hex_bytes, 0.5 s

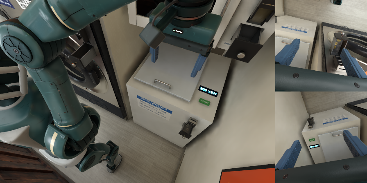R 76 252 233, 3 100 4, -86 1 50, 91. L -264 260 426, 0 100 1, -87 0 49, 88. Camera 1719, -4 85 53, 100 5 0

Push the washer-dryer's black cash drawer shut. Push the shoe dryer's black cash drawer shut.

50F5869DE8673D78DC83382CA34C1E80A72D800828
